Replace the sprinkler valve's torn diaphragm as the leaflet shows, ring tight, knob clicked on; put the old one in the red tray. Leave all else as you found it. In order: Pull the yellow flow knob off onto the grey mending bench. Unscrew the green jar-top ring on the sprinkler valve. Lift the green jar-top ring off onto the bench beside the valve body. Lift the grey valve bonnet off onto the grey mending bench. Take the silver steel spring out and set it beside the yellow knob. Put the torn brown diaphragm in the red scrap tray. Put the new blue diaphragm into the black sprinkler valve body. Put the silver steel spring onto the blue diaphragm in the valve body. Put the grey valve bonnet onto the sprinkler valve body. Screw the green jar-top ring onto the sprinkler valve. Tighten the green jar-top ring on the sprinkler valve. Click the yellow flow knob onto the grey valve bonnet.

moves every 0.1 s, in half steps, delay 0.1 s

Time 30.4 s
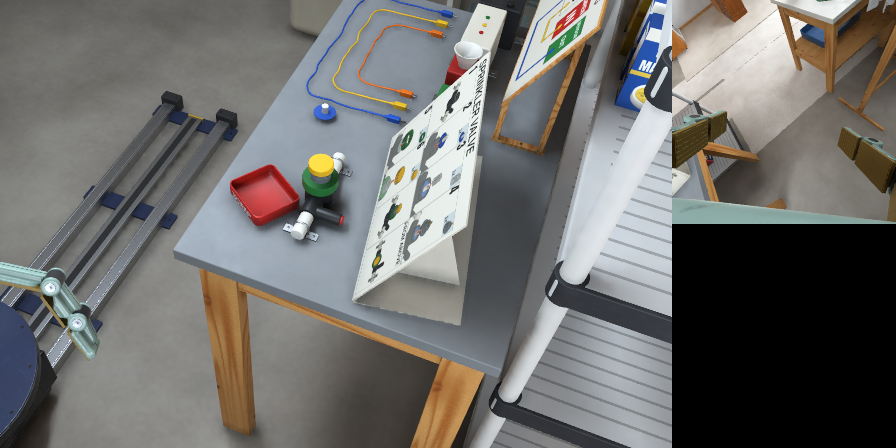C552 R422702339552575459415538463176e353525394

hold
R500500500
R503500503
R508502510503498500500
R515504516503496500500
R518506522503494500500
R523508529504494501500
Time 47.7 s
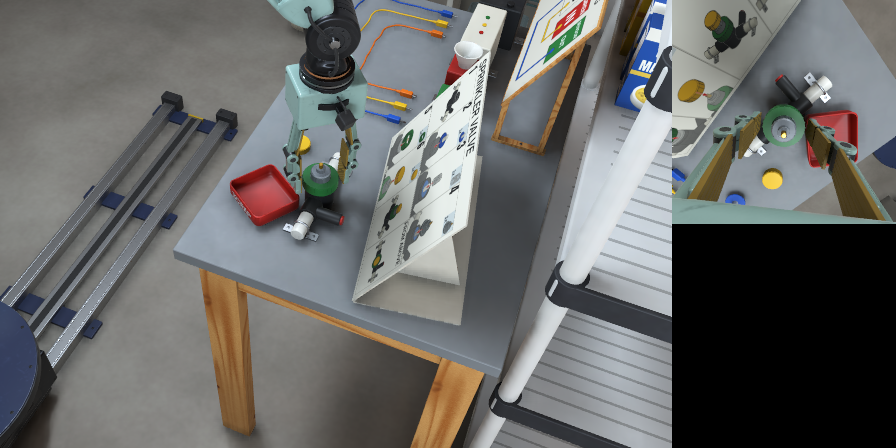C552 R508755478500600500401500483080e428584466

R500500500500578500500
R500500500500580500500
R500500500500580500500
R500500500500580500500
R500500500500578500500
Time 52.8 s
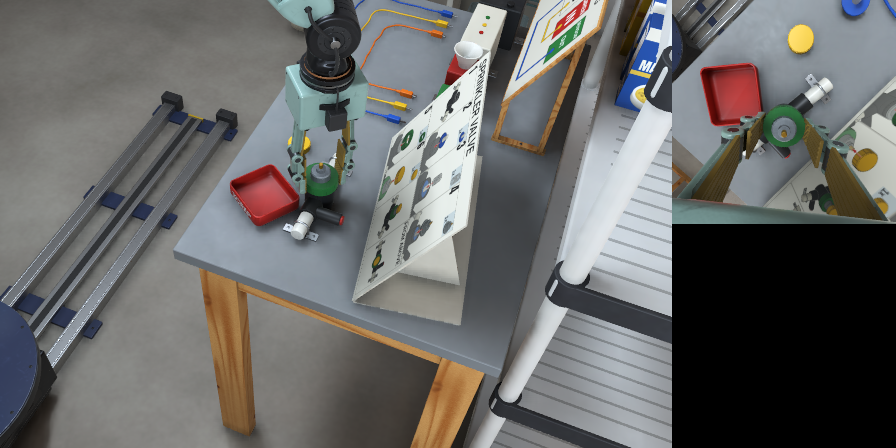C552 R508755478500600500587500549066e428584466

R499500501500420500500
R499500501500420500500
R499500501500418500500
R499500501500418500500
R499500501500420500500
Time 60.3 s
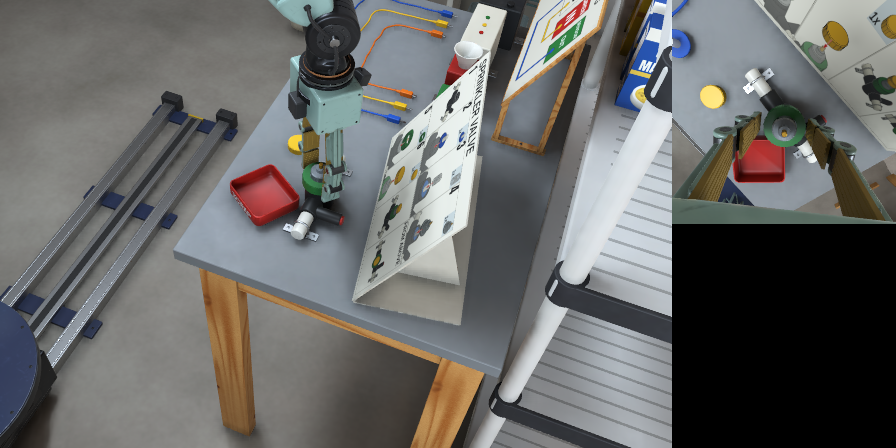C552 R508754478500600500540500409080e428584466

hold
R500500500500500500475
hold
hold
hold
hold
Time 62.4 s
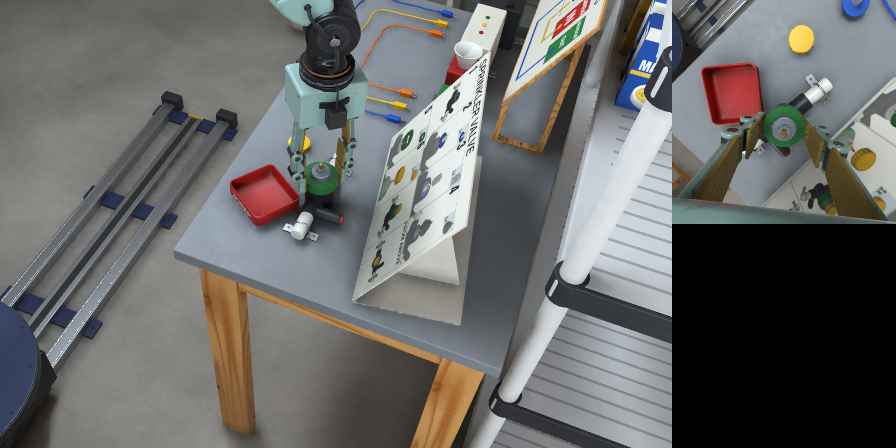C552 R508754478500600500587500549067e428584466

R499500501500418500500
R499500501500418500500
R499500501500420500500
R499500501500418500500
R499500501500418500500
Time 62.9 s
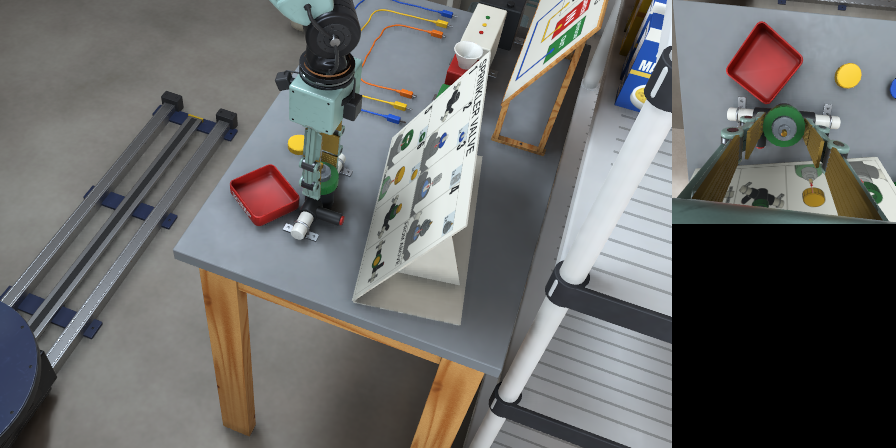C552 R508754478500600500527500596067e428584466

R499500501500420500500
R499500501500418500500
R499500501500418500500
R499500501500418500500
R499500501500420500500
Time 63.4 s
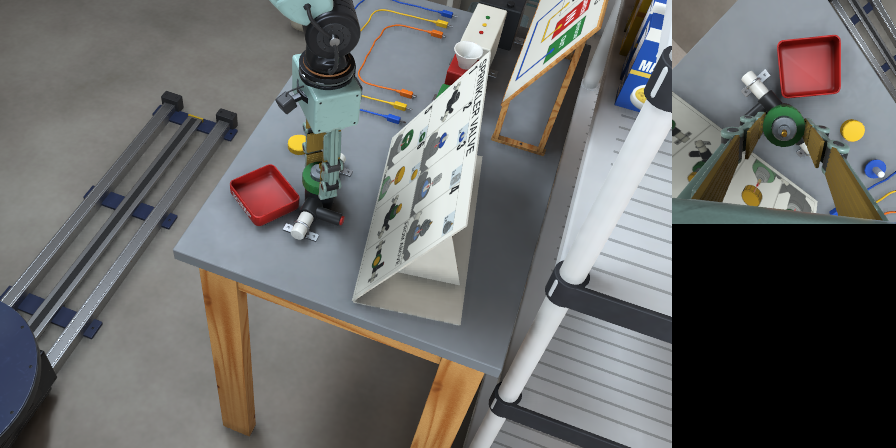C552 R508754478500600500451500587067e428583466

R499500501500420500500
R499500501500418500500
R499502501500418500500
R499502501500420500500
R499502501500420500500
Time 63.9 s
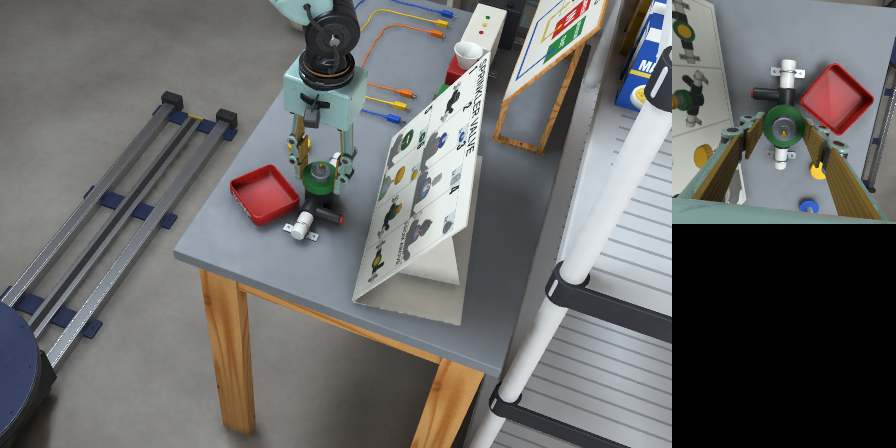C552 R508754478500600500404500528067e428583466

R499502501500418500500
R499502501500418500500
R499502501500418500500
R499502501500418500500
R499502501500420500500
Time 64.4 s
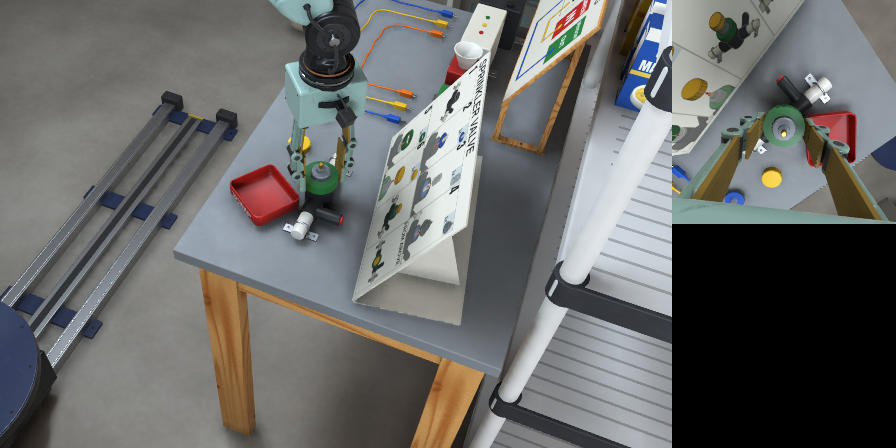C552 R508754478500600500412500452067e428583466

R499502501500420500500
R499502501500418500500
R499502501500420500500
R499502501500424500500
R499498501500438500500
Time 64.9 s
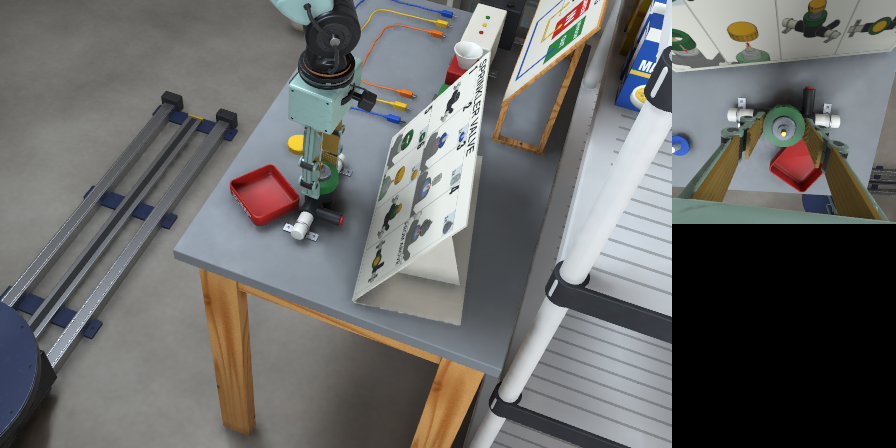C552 R508753478500600500470500405067e428583466

R500494500500458500500
R500494500500480500500
R500496500500494500500
hold
hold
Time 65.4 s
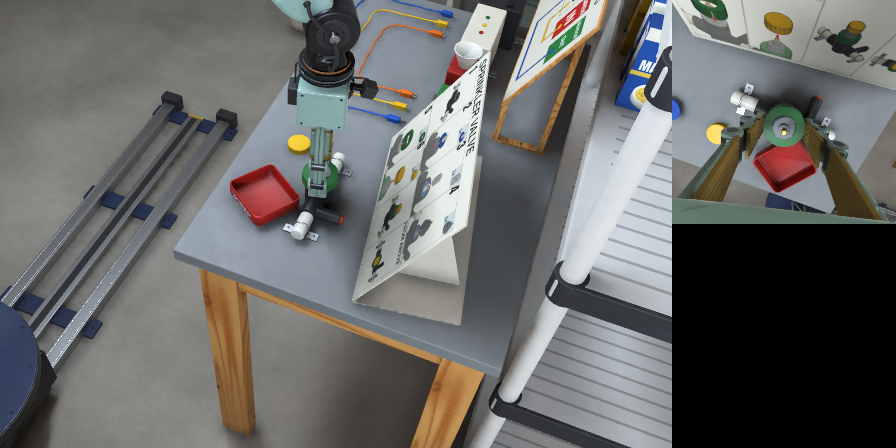C552 R508753478500600500489500401067e427583466

R501476501
R500454500
R497438500
R499440499
R501434493500502503500
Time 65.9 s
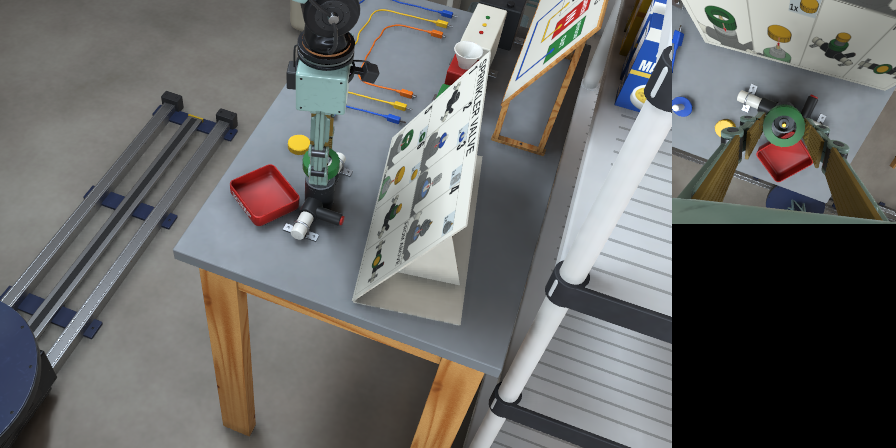C552 R508741478501600500489500401067e422575466

R503434484500504503500
R505462461500506503500
R507500439499506501500
R510540423500508500500
R510562420500510500500
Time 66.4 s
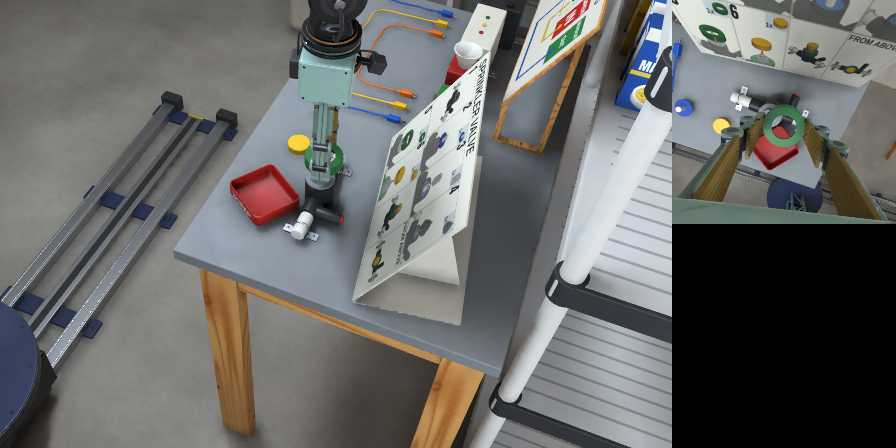C552 R509735465499600500483500401067e422572458

R510576423501510499500
R507578429499510499500
R506580430497510497500
R506582436497508497500
R507574444498506496500
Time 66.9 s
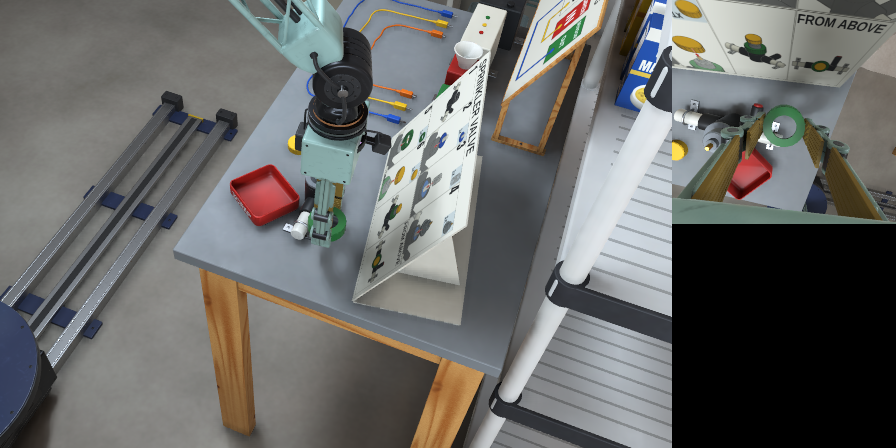C552 R512757446498600501474500403067e431587445

R505562456498506496500
R503544470
R503528484
R501512496
hold
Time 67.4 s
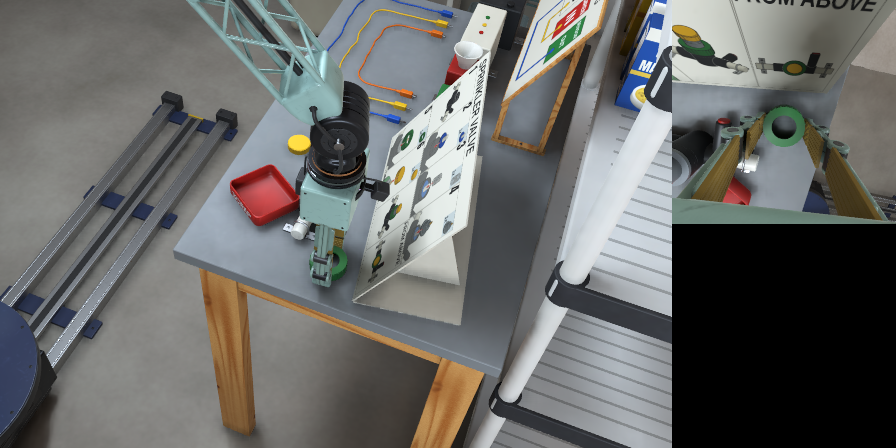C552 R512767438500600500471500404067e435594441

R499504501500500500500
hold
hold
R500504500500500500521
hold
hold
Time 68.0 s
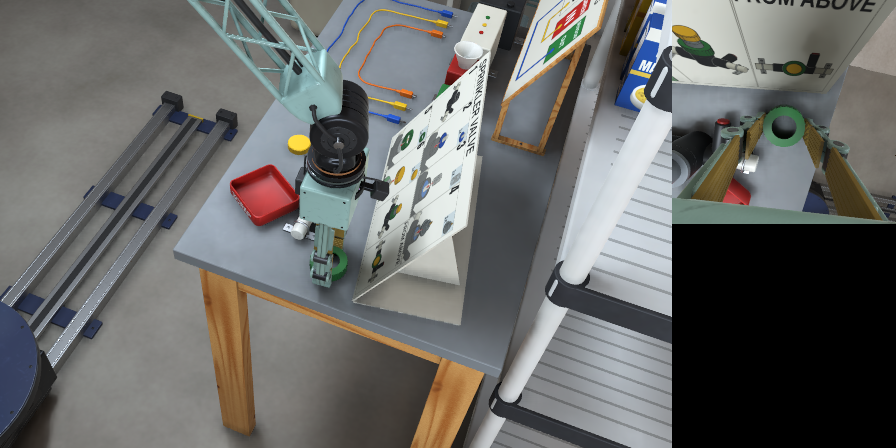C552 R513767438500600500471500404067e435594441

R499504501
hold
hold
R499488501
R499466504498500496500
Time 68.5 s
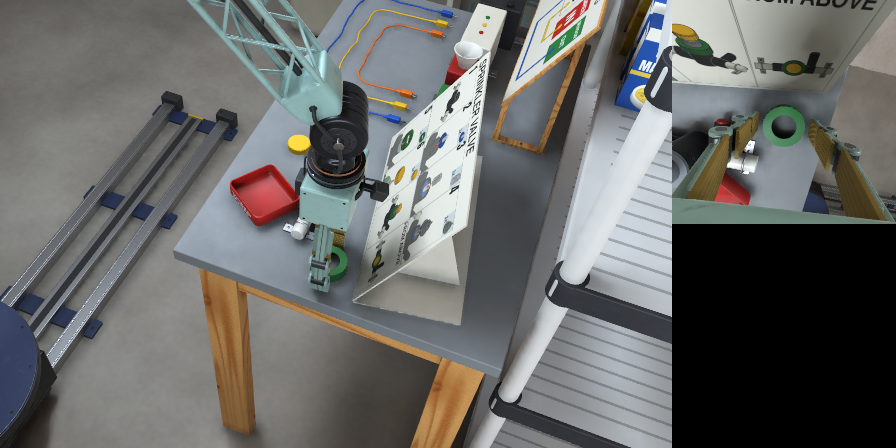C552 R512768438500600500471500404088e434593441

R498440514497500489500
R496424534495500482500
R494422551492500476500
R491426561490500472500
R492442560492500476500
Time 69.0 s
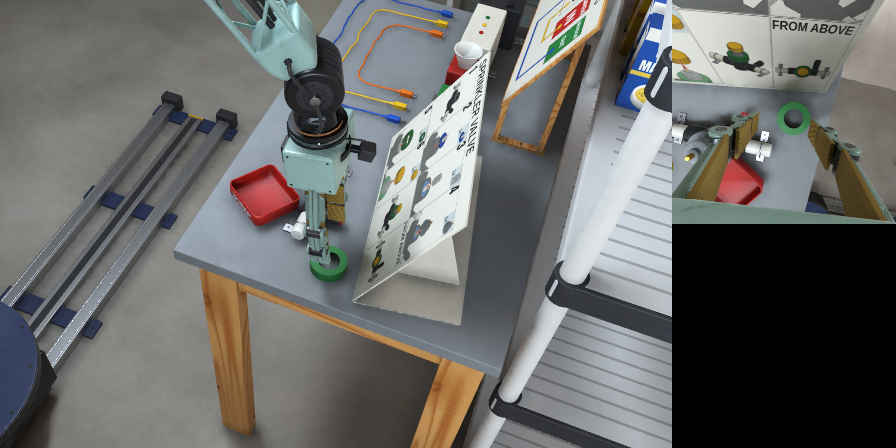C552 R511750447517599495471500404088e422572451

R495462547493500483500
R498478536495500488500
R496480531497500489500
R496476531497500489500
R496482531497500489500
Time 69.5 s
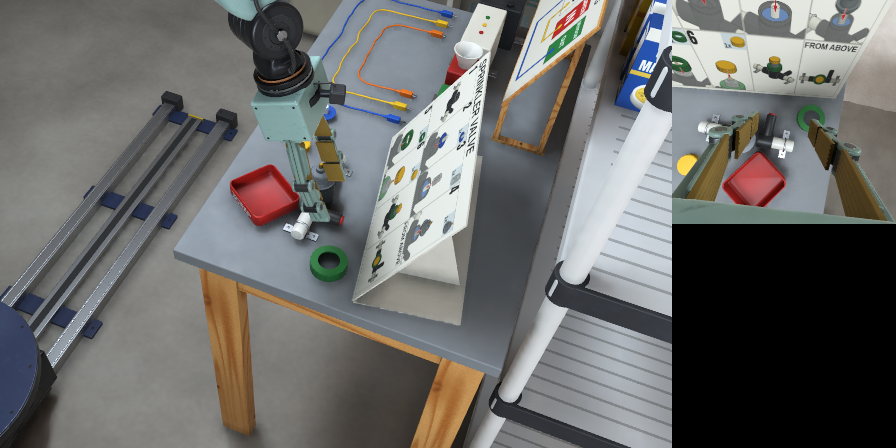C552 R510740459532594490471500404088e415563460

R495490530497500492500
R496492529497500492500
R496492529497500492500
R496490529498500490500
R497490530498502490500
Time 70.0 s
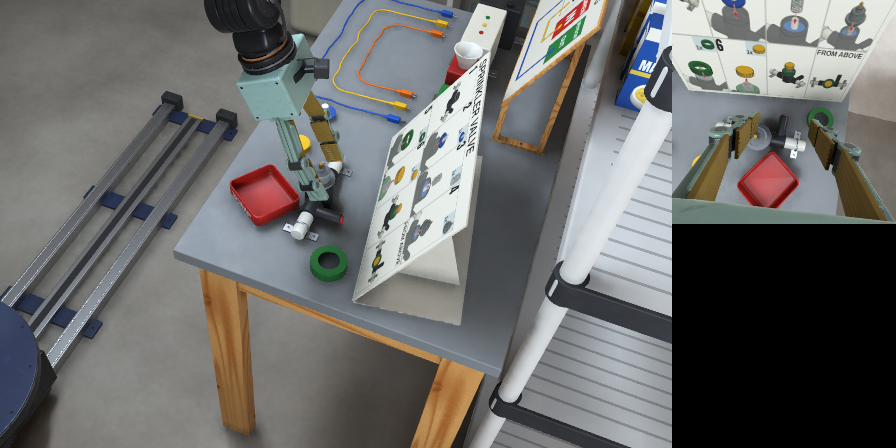C552 R509737467541591488472500404088e412561467

R496494529497502492500
R496504529495500490500
R496516529497500489500
R497522530498500490500
R499522528498500490500
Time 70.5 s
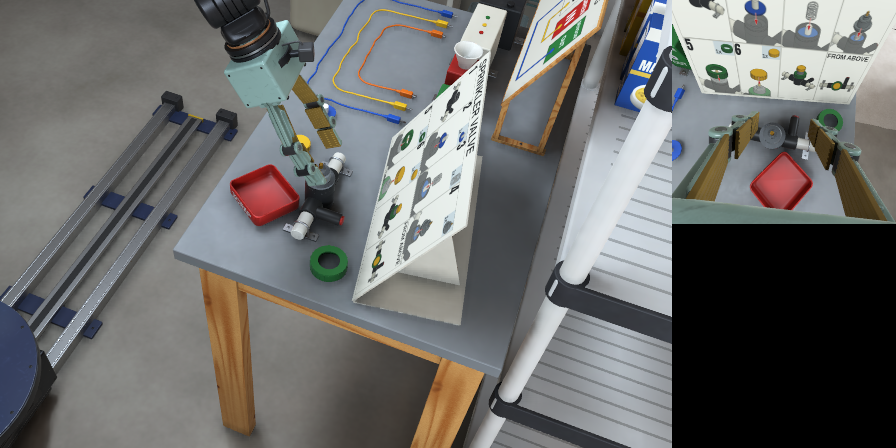C552 R508739475549586485471500404088e411563475

R497534519497500492500
R499548507498500493470
R503542503
R501526501
R500510500
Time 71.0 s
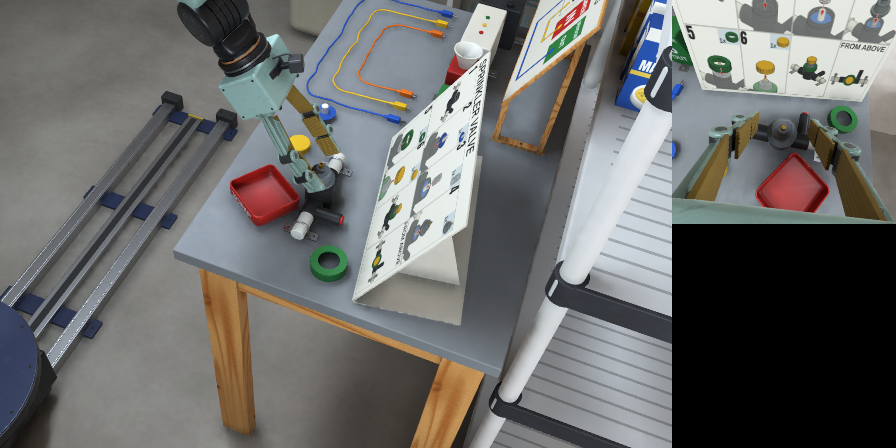C552 R507748478553583484471500404083e416570480

hold
hold
R499500501500500500469
hold
R500500500
